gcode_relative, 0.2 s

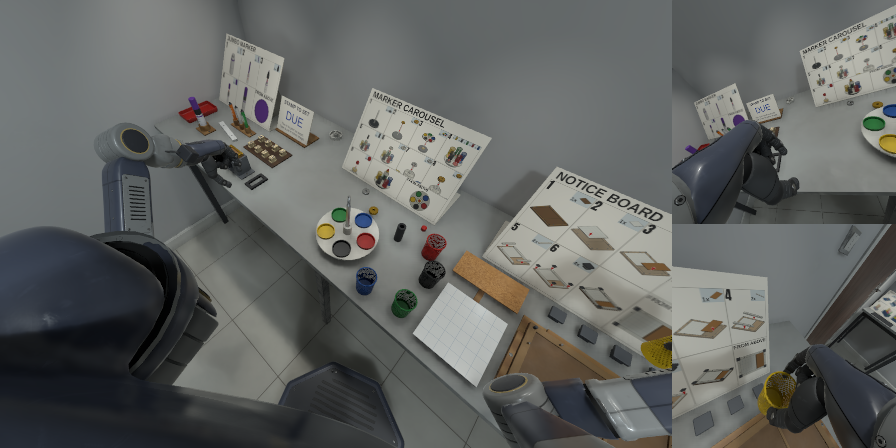R 418 -520 202, 25 7 -97, 28 -96 1, 32, tips 15 13 124, 15 76 125, 6 45 63, -10 42 56, -22 42 51. L 451 471 227, 17 -20 -96, -98 -4 -17, 22, tips 15 -21 125, 15 -73 126, 7 -43 74, -10 -40 66, -22 -39 60. Base. Camera 101 29 680, 55 23 -81, 39 -92 0

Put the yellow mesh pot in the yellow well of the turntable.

T1 G91 G1 X4.8 Y46.5 Z5.8 A-0.1 B0.1 C2.2 S16.9
T2 G91 G1 X0.0 Y0.3 Z-0.1 A0.0 B0.0 C0.0 S22.9
